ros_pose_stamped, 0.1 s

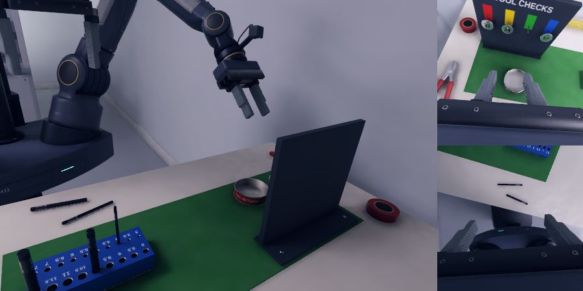R 377 -8 1134, 0 0 -100, 0 -100 0, 110. L 580 304 1039, 69 -20 -70, -24 -97 5, 43. Camera 840 -217 1211, -51 75 -42, 81 59 7
right_pose: {position: {x: 0.3775, y: -0.0080, z: 1.1339}, orientation: {x: 1.000, y: 0.000, z: 0.000, w: 0.000}}
right_gripper: {position: 0.1100}
left_pose: {position: {x: 0.5803, y: 0.3043, z: 1.0387}, orientation: {x: 0.916, y: -0.102, z: 0.382, w: 0.068}}
left_gripper: {position: 0.0428}

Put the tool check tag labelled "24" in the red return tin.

right_pose: {position: {x: 0.3774, y: -0.0079, z: 1.1338}, orientation: {x: 1.000, y: 0.000, z: 0.001, w: 0.000}}
left_pose: {position: {x: 0.6223, y: 0.3034, z: 1.0222}, orientation: {x: 0.883, y: -0.117, z: 0.447, w: 0.081}}
